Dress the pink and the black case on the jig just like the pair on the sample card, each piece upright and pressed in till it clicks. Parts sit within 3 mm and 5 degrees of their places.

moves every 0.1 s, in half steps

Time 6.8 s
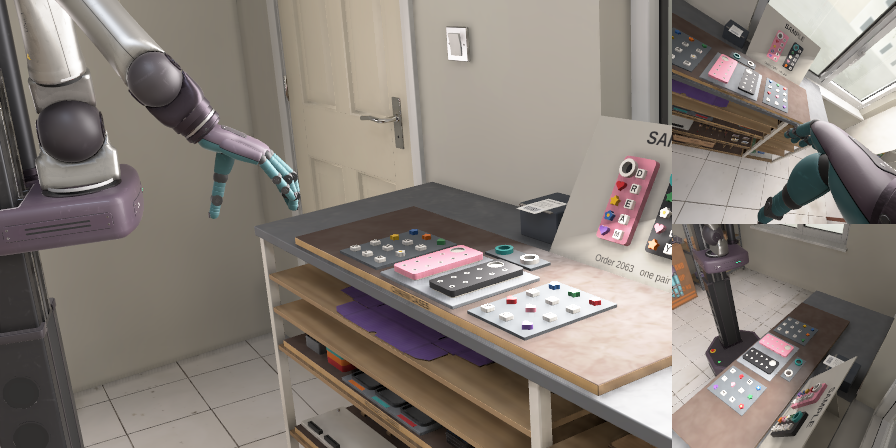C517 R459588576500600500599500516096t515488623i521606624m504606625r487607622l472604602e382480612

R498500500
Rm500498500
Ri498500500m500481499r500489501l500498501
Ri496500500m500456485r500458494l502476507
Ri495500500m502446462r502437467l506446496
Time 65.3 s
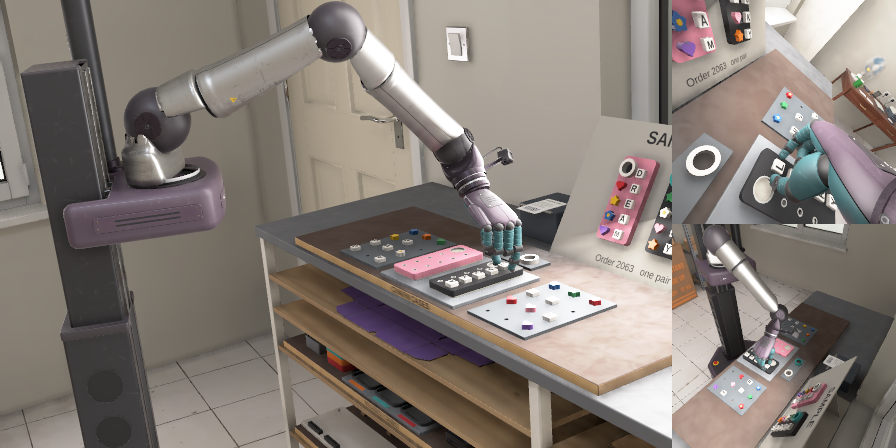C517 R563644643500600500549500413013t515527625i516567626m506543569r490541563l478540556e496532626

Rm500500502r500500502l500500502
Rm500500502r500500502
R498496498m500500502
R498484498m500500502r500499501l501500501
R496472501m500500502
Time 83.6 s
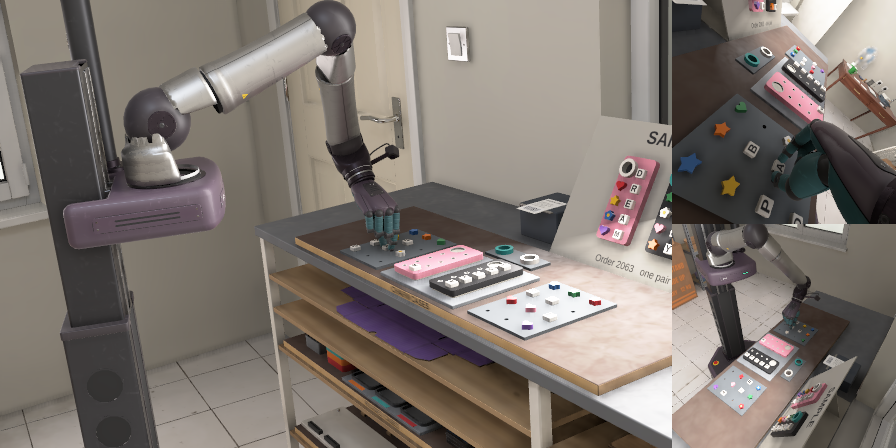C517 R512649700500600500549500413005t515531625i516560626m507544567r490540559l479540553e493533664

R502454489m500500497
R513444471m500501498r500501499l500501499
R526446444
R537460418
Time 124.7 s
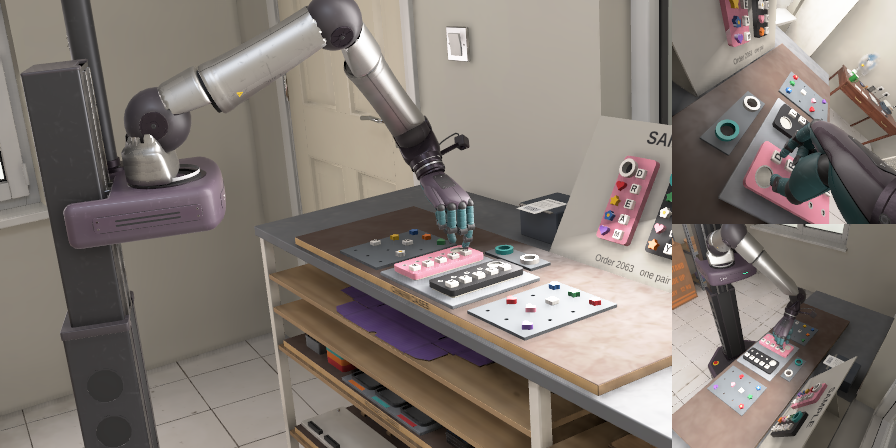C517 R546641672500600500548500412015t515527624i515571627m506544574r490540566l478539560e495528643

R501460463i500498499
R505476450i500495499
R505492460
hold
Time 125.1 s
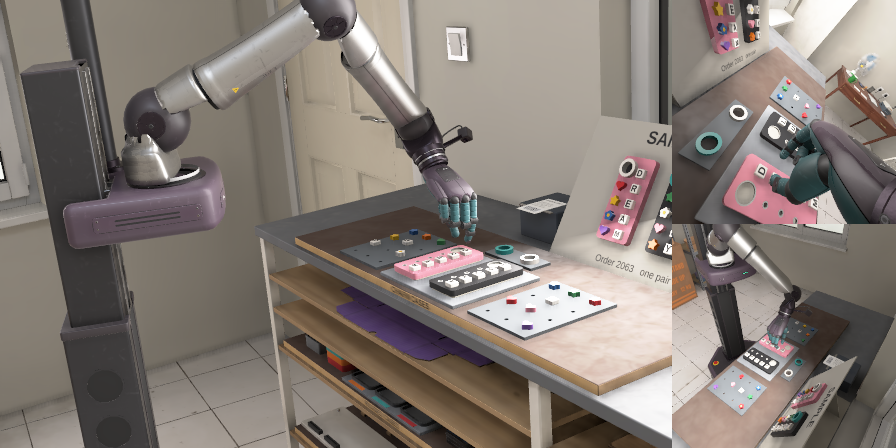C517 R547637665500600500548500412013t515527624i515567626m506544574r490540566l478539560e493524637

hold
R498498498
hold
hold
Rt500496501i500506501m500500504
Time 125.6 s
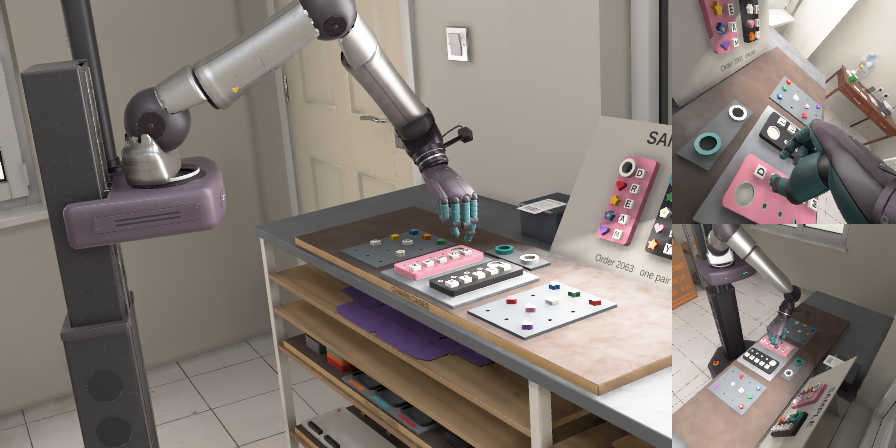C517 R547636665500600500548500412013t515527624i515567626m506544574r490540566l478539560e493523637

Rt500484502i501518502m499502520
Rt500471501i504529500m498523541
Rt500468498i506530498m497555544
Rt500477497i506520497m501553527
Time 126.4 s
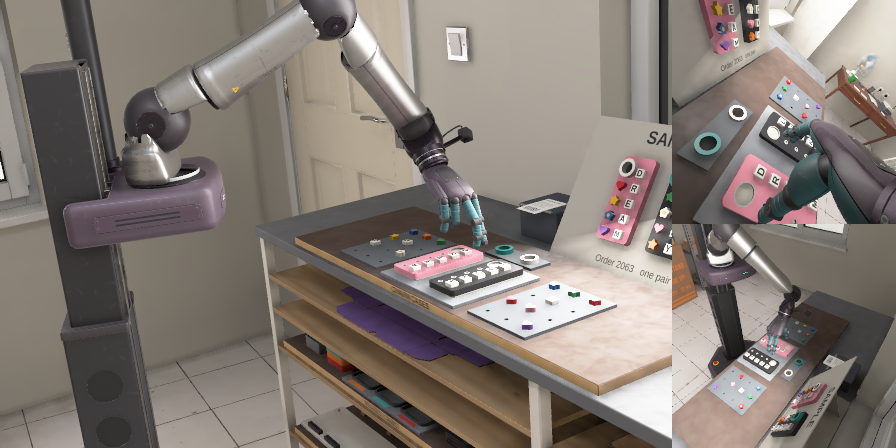C517 R547636665500600500548500412096t515488623i524606624m506606626r490540566l478539560e493523637

R501500482500494500500t500516501i500488501m500489499
R503500465500486500500i500488501m500489500
R508500444500482500500t500511500i500492499m500488500
R511500429500480500500t500511500i500492499m500488500
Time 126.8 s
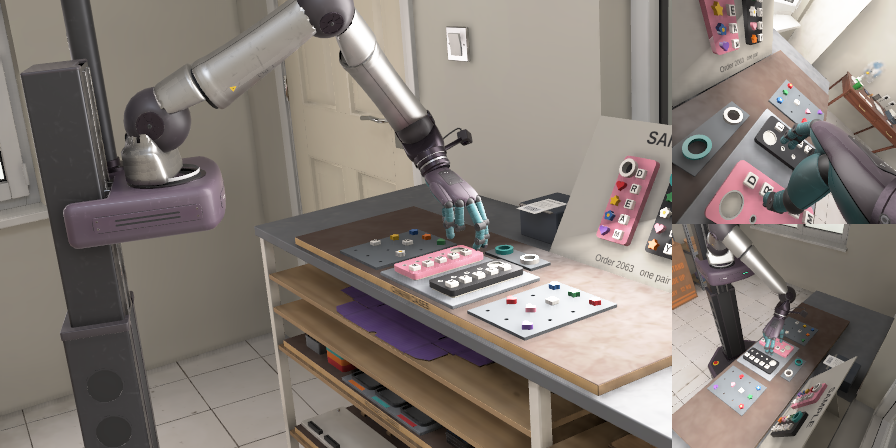C517 R548637659500600500555500416070t515505624i523591626m506589626r490540566l478539560e492522634

R512500416500480500500t500514500i500490500m500488500
R514500412500480500500t500512500i500489500m501488500
R515500410502482500500t500510500i500488500m501488500e482490438
R513500410502482500500t500509500i500489500m500488500e482492438
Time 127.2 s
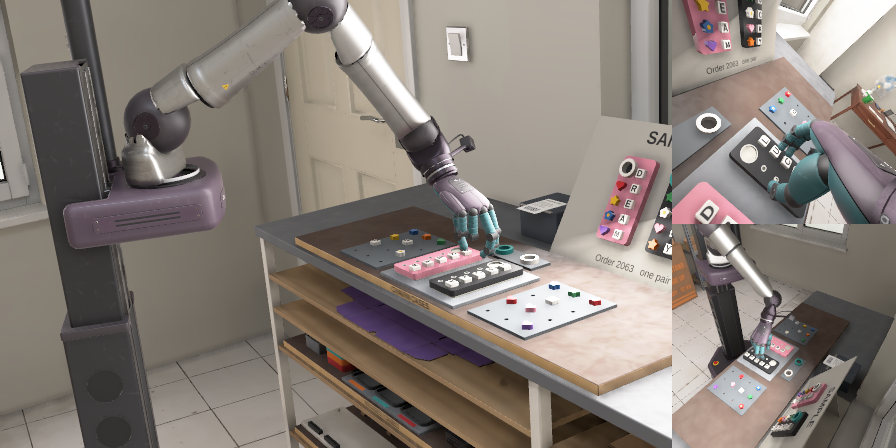C517 R551637646500600500563500422043t515518625i523578626m507575625r490540566l478539560e489519624

R513502410500482498500t500509500i500488500m500490500
R513502410500480498500t500505500i500494500m500494500
R513502410500480498500t500504500i500494500m500497500
R515500410500480500500t500503499i500497499m500498499
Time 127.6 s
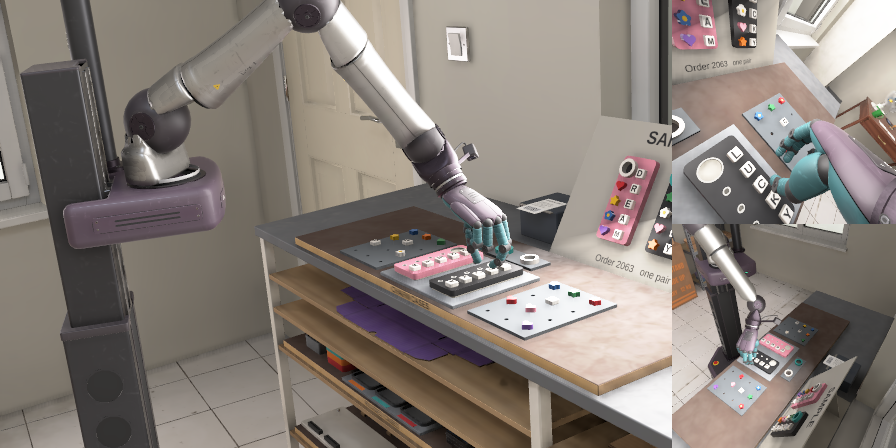C517 R554638628500600500573500431024t515527625i523566626m506566625r490540566l478539560e486518614

R513500410500482500500t501512497i500493498m500494498r500500498l501501498
R513500410500482500500t500504499i500497499m500498499r500500499l501500500
R513500410500482500500t501508498i500496499m500496499r500500498l500500498
R513502410500480500500t499495501i500503501m500503501r500500501l500500501
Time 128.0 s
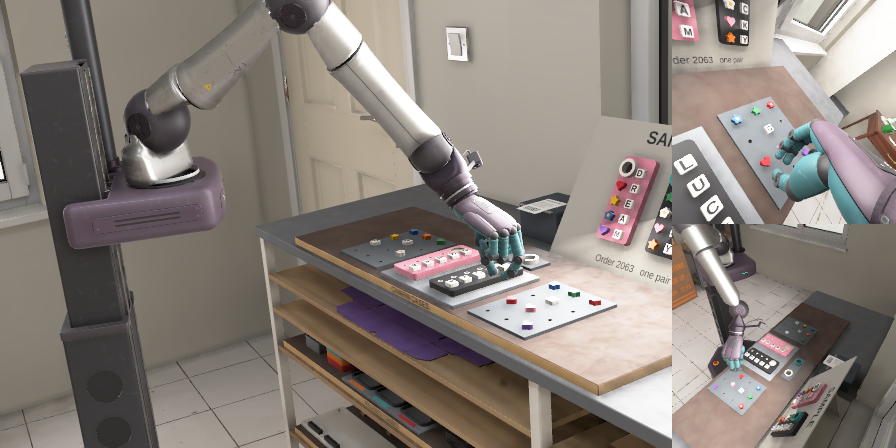C517 R556638614500600500579500439012t516534623i523562624m507562624r490540565l479539558e482517606

R513502410500480498500e478510449
R513502410502480498500t499494502e478512449
R513502410500482498500e481514453
R514506412500482500500e486518458
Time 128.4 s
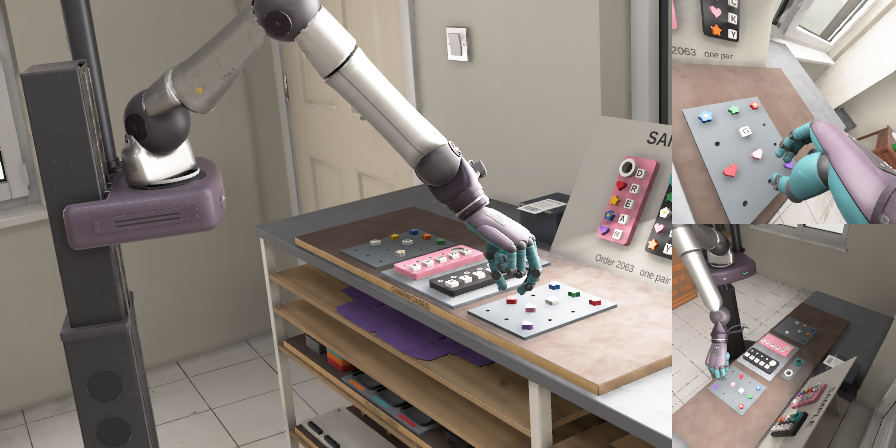C517 R560639596500600500587500450021t515529625i523565625m507565625r490540566l479539559e479519598

R512518422500482500500
R510530435500480500500
R506538456500480498500
R503538475500482498500
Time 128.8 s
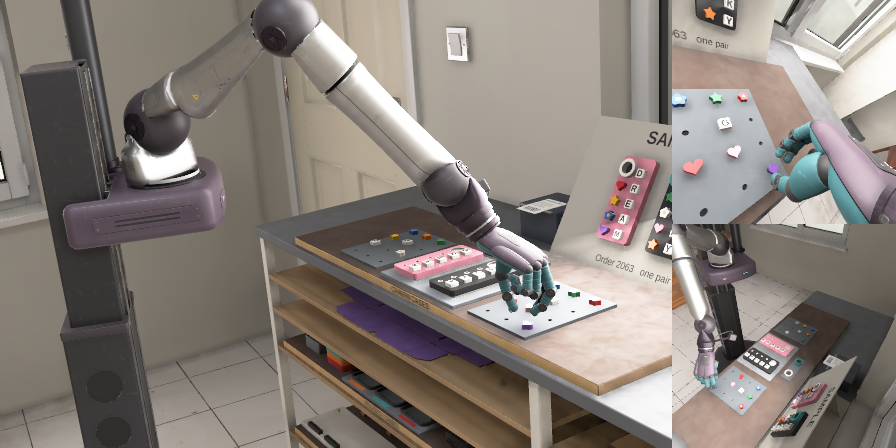C517 R562644586500600500592500461021t515529625i523565625m507565625r490540566l479539559e478524592

R500526492
R499512496500494500500
R498502500
R498498500
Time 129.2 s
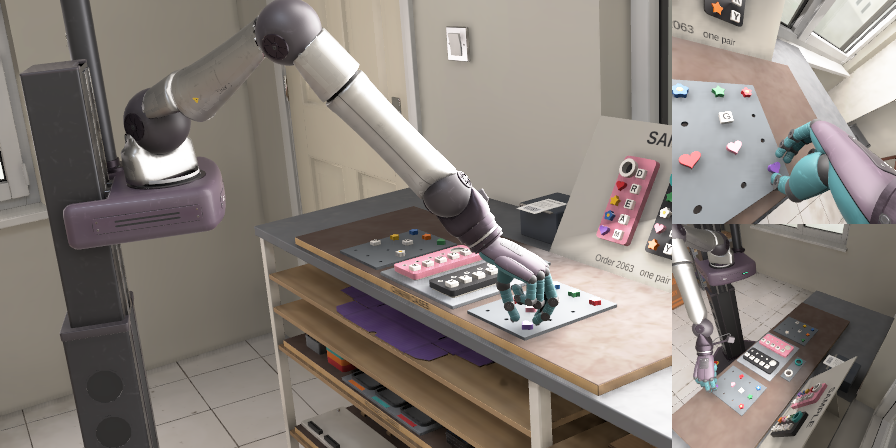C517 R562647585500600500594500465021t515529625i523565625m507565625r490540566l479539559e479527590

hold
hold
R498506502
R496514503
R496516503
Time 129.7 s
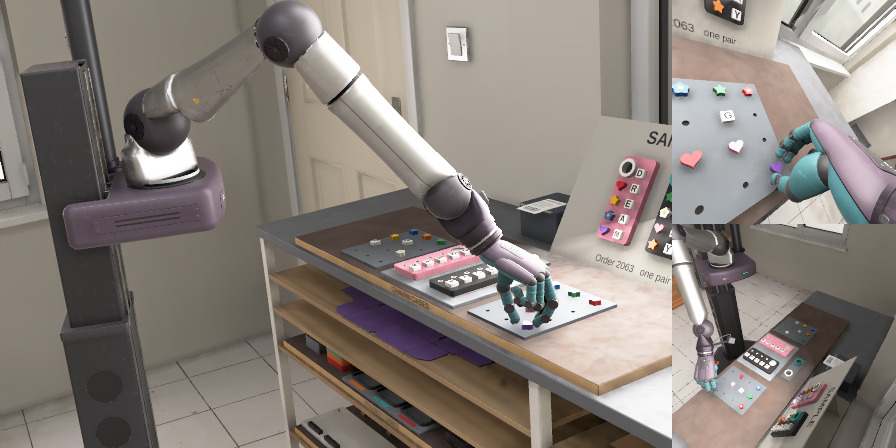C517 R562648585500600500593500465021t515529625i523565625m507565625r490540566l479539559e479528590

R498512500
hold
R498502500
hold
Rt500507500i500496500m500496500
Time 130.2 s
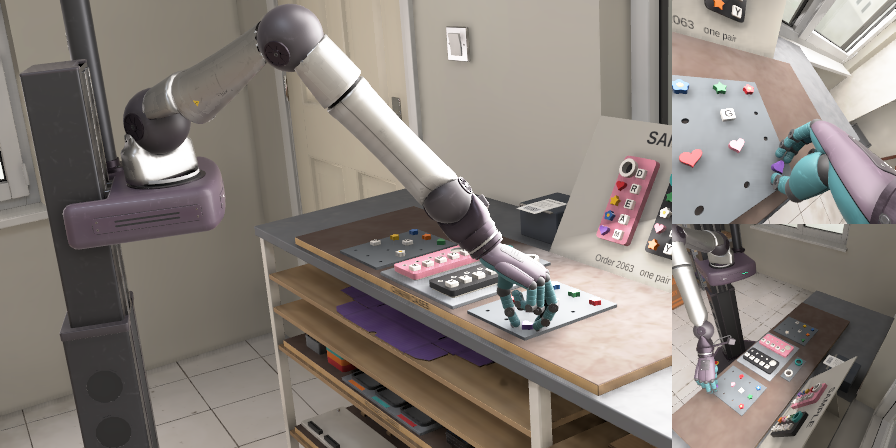C517 R562649585500600500593500464021t515529625i523565625m507565625r490540566l479539559e479529589

hold
Rt500507499i500496500m500495500
Rt501507499i500496500m500495500
Rt501502499i500496500m499500500
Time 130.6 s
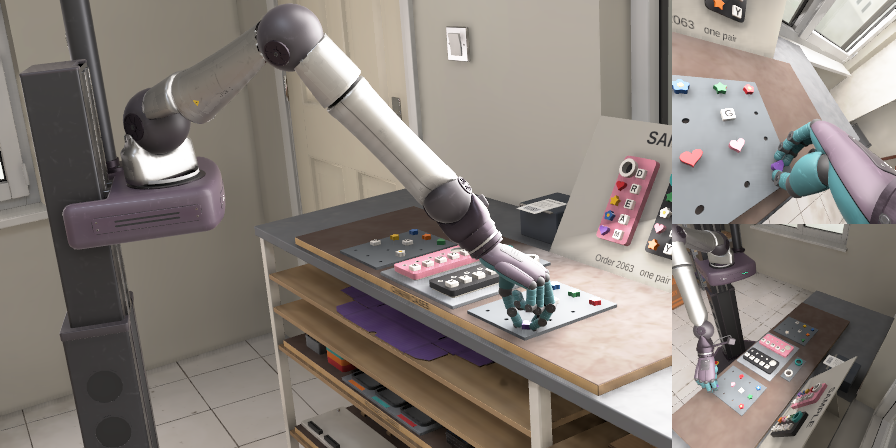C517 R562649585500600500593500464011t515534625i523560625m507560626r490540566l479539559e479529590

Ri500495500m500501500
Rt500504499i500499500m500498499
Rt501509498i500498499m500495499r500500498l500500499
Rt501511497i499498498m500494498r500500497l501500497
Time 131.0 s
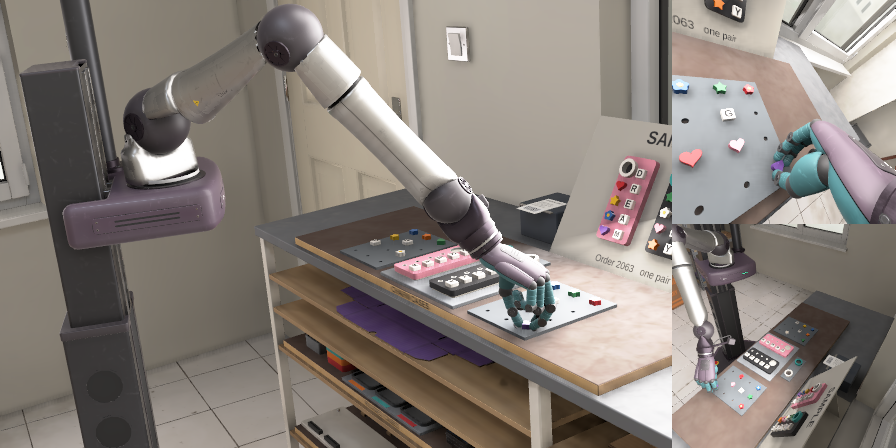C517 R562649585500600500593500465010t515534625i524558626m506559625r490540566l478539559e479529589

Ri499497498m500496498r500500497
Ri499496499m500496498r500500497l501501497
Rr500500497
Rr500500497l500500498
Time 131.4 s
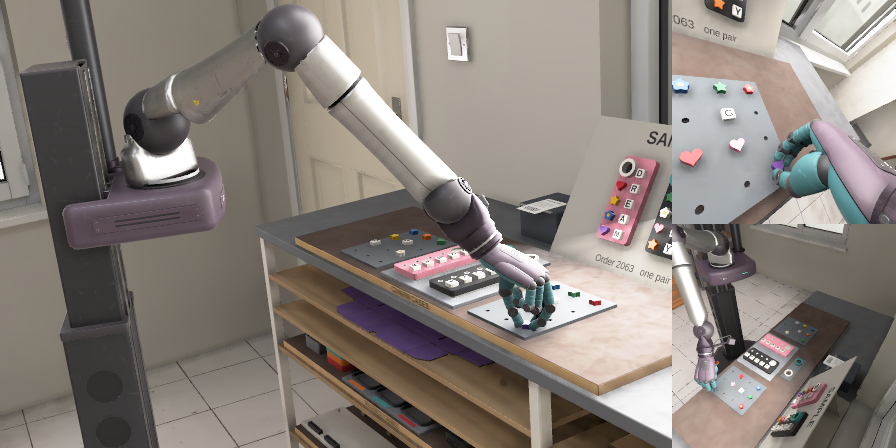C517 R562649585500600500593500465009t515535624i524559625m506559625r490540561l479540555e479529589

Rr500500497l500500498
R498498500
R498492500r500501497l500501498
R498480502
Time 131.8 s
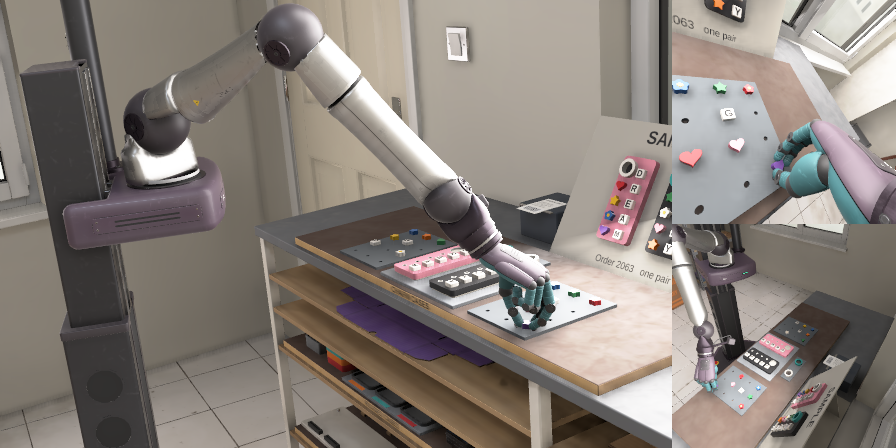C517 R562649585500600500593500464009t515535624i524559625m506559625r490541558l478541553e479529589

R496458513e490468512
R493440528r500501498l500501499e488452521
R490442563500502500500
R484456597
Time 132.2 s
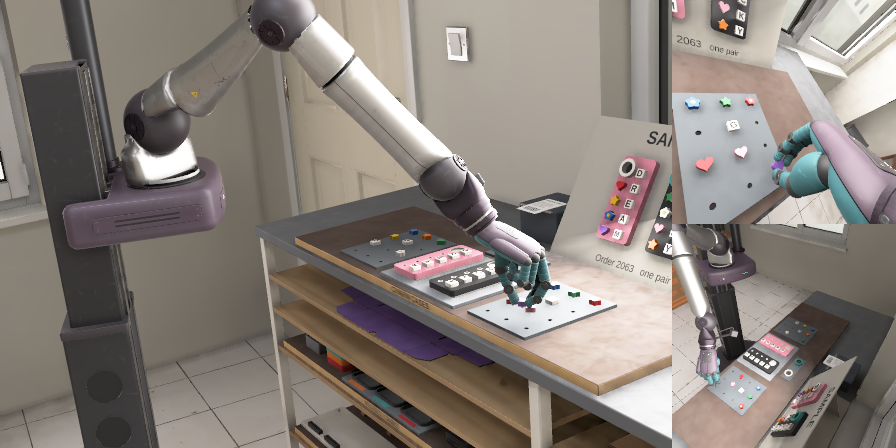C517 R561640591500600500593500464009t515535624i524559625m506559625r490542556l478542551e477522592

R479476624500502500500r500501499
R472488632e508482533
R464496633500502500500e512490532
R457498628e515492534
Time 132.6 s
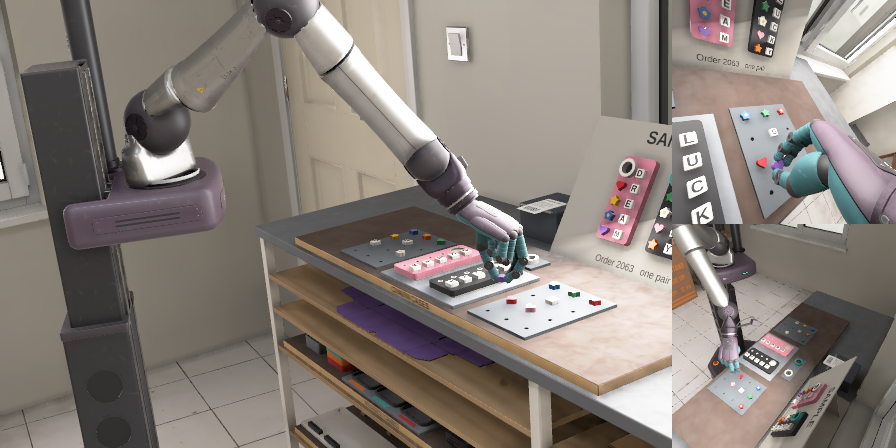C517 R557638611500600500593500463009t515535624i524559625m507559625r490543556l478542551e478517599

R449498626500502500500e515490538
R440500621e516492540
R428500615500502500500e513492538
R419500609e513492538
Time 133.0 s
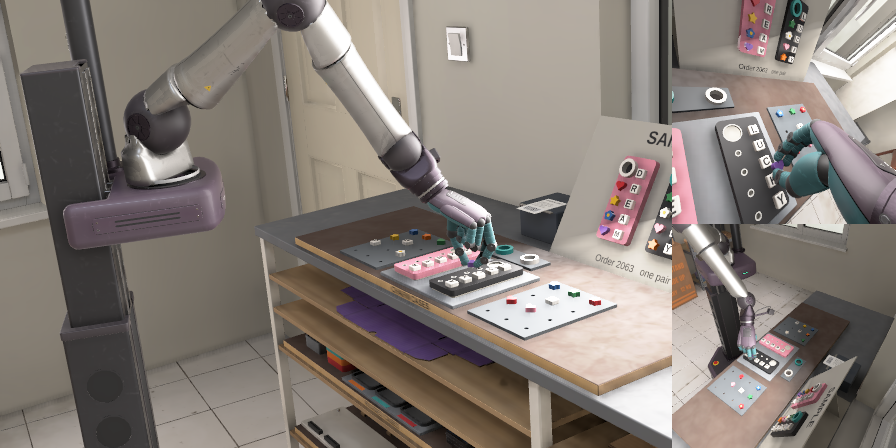C517 R545638635500600500592500462009t515535624i524559625m506559625r490543556l478542551e481516605

R412498602e512492541
R405498598e514494542
R402500592500502500500e515498544
R400504584e518504543
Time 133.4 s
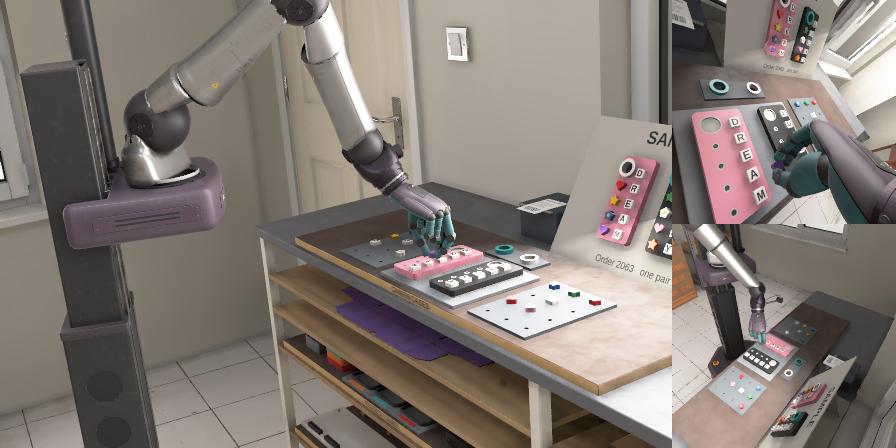C517 R529638652501600500592499461009t515535624i524559625m507559625r490543556l478542551e483514612

R414512569
R431518552500502502500
R459522532
R481522518
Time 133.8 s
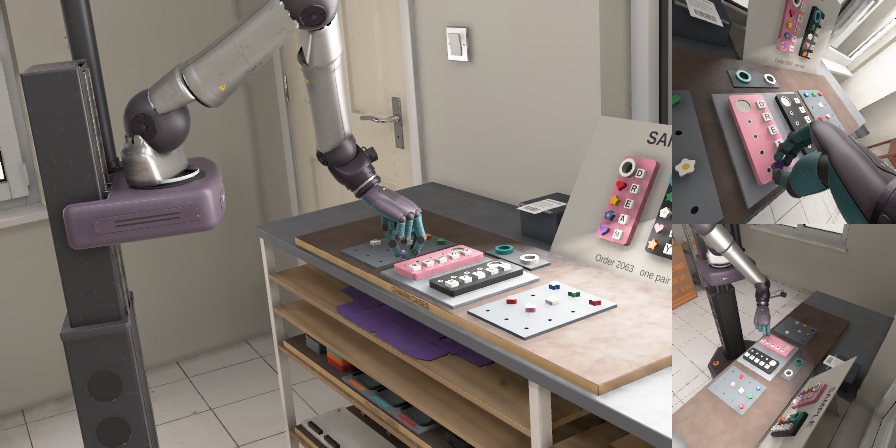C517 R518641661500600500592500460009t515535624i524559625m506559625r490543556l478542551e487517619

R495516507
hold
hold
hold
R498502498
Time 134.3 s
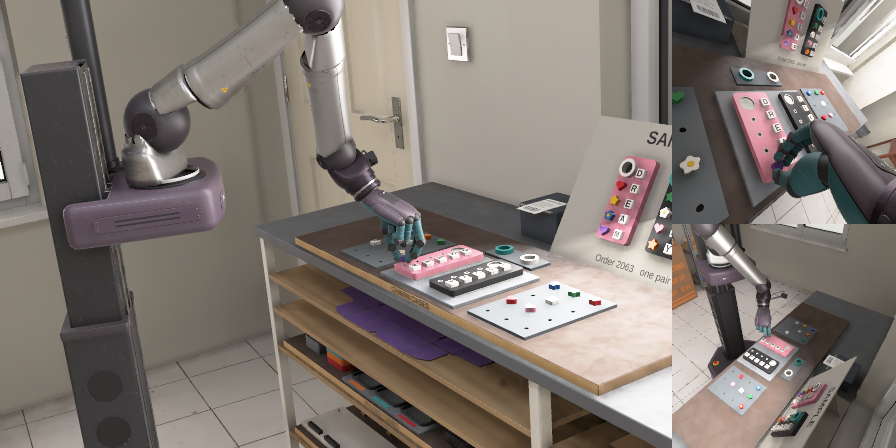C517 R518643662500600500592500460009t515535624i524559625m506559625r490543556l478542551e488519620

R500504500
R500508500
R500508500
R498506498
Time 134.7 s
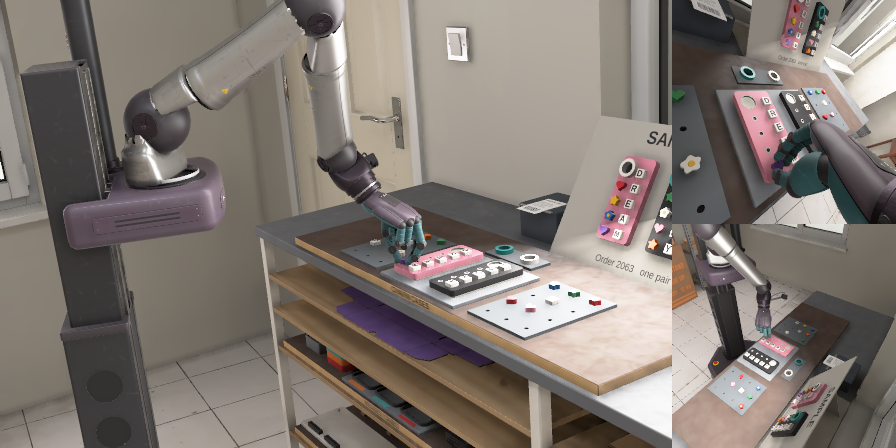C517 R518644662500600500592500460009t515535624i524559625m506559625r490543556l478542551e489520620

hold
hold
Rt500508498i499495498m500495498
hold
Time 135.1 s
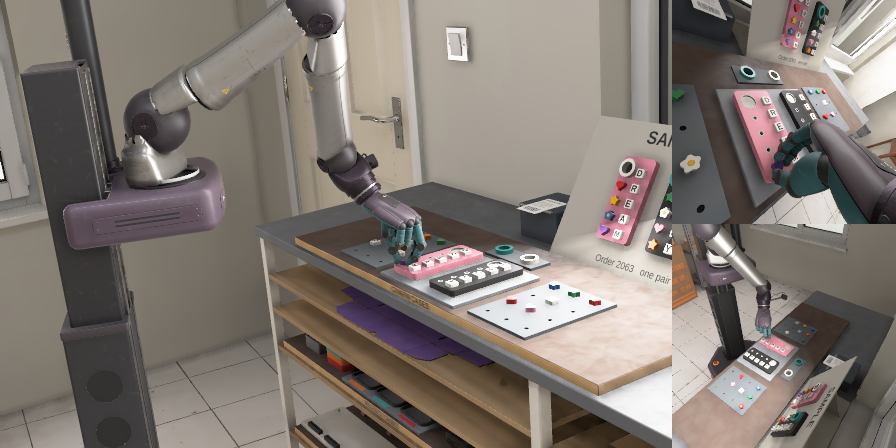C517 R518645662500600500592500460009t515535624i524558625m507559625r490543556l478542551e489520620

Rt500506499i499497499m500496499
Rt500503499i500499500m500499500
Rt500500499i500502501m500501500
Rt500497499i500504500m500503499
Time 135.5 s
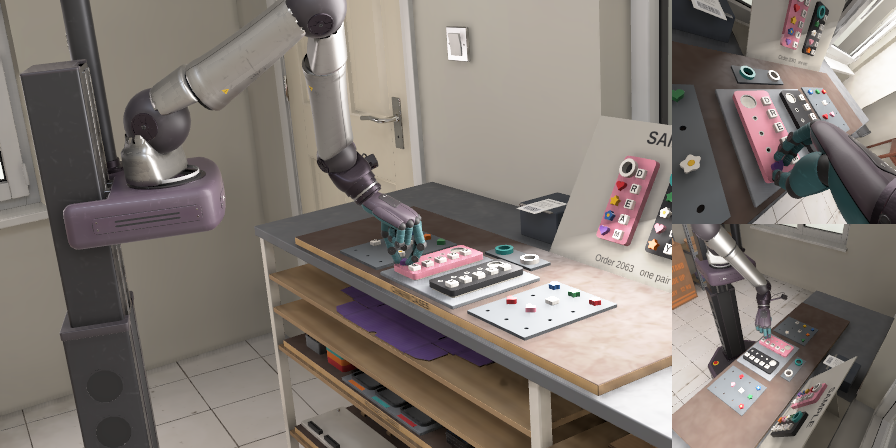C517 R518645662500600500592500460011t515534624i524560626m507560626r490543556l478542551e489520620

Rt500495500i500505500m500505500
Ri500506499m500505500r500500503l501498502
Ri500503500r500499503l500499503
Rr500498507l500498506
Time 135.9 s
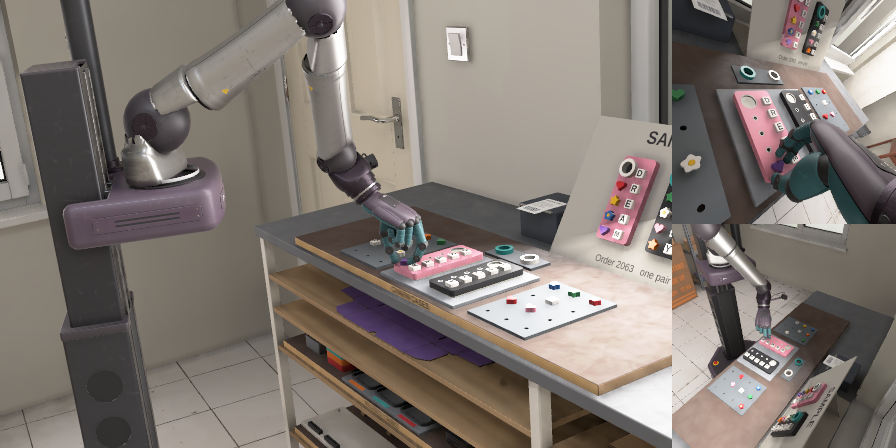C517 R518645662500600500592500460020t514529624i524565625m507564625r490542559l478540554e489520620

Rm499502501r500499504
Rm499503501l500500503
Rr500500502l501500502
hold
R500496498r500500502
R500486498m500503501r500500502l500500501
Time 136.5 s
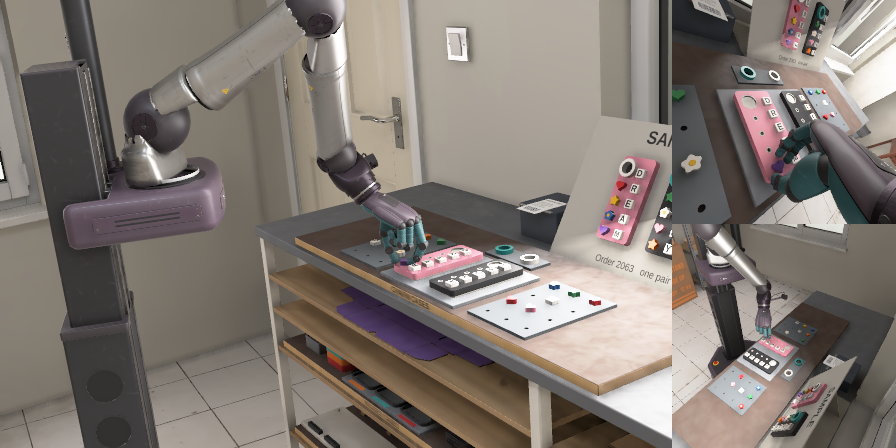C517 R518644662500600500592500460020t514529624i524565625m506564625r490541564l479539559e489520620

R498472500
R491470508
R485474517m500499500r500499501
R485486515
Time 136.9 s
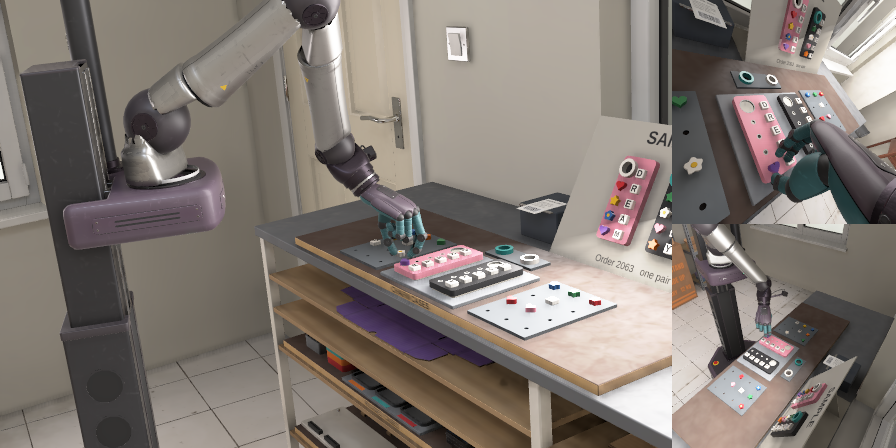C517 R517640663500600500592500460022t514529624i524565625m506567626r490541566l479539560e487516621

hold
hold
hold
R497504505
R494510509
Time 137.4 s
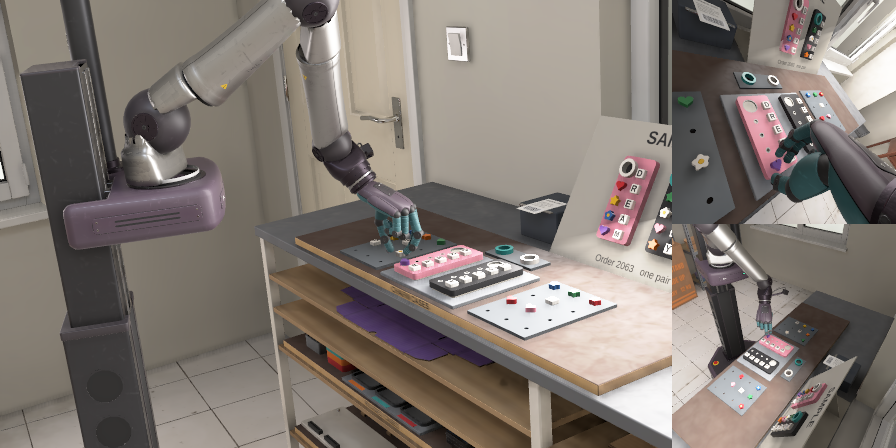C517 R516640664500600500592500460021t514529624i524565625m506565626r490540566l479539560e487516622

R494514509
R495514505e513520502
R498514500
R498516498
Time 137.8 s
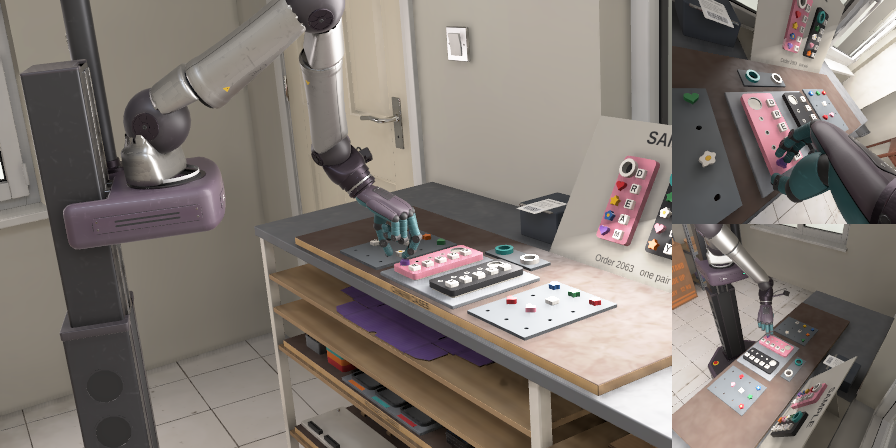C517 R516642666500600500592500460021t514529624i524565625m506565626r490540566l479539560e489519623

R498518498
R496520499
R494520499m501501501
Rm501502503
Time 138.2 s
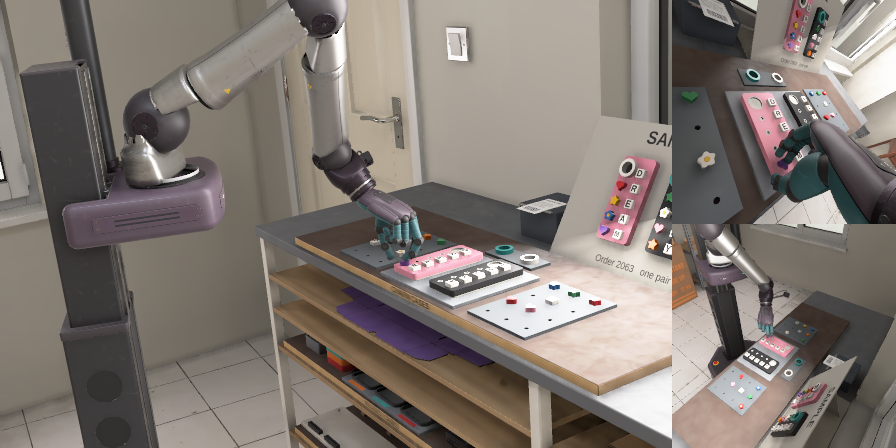C517 R516644665501600499592499460020t514529624i524565625m506563623r490540566l479539560e490521623

hold
Rm500504505
hold
R492512502m500506506
R492500502
R496488499m501507506
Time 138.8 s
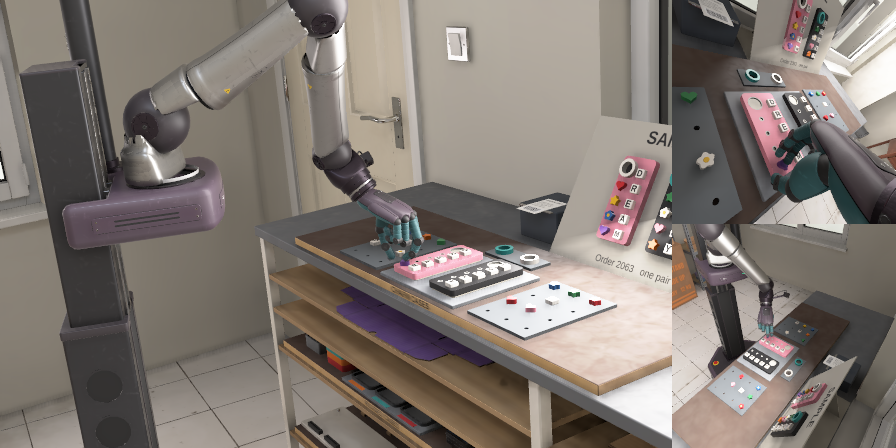C517 R516643665501600499592499460020t514529624i524565625m506562624r490540566l479539560e490520623

R512476490502504502500m501507505
R536468475502510502500m501507503
R567472455502512500500m500501500e479480467
R590482440500514500500m499497497e487494462
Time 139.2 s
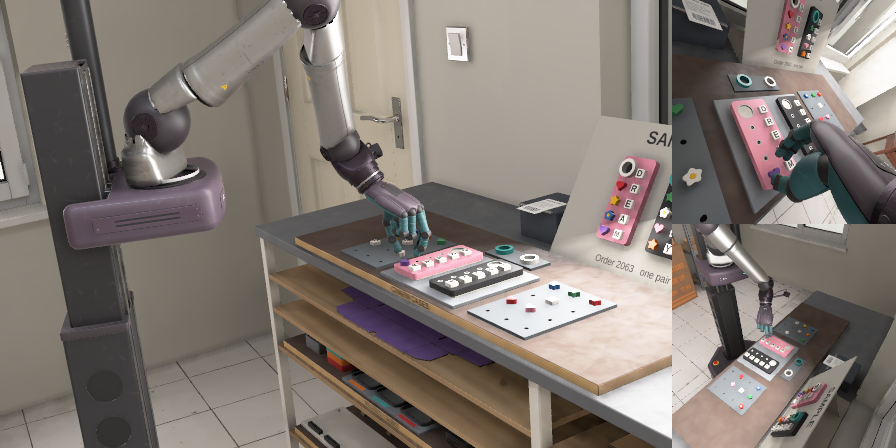C517 R522639662500600500590500456023t514529624i524565625m507569629r490540566l479539560e487516621

R605492431500514500500m499496497
R611496430500514500500
R611498430500514500500
R611498430500514500500
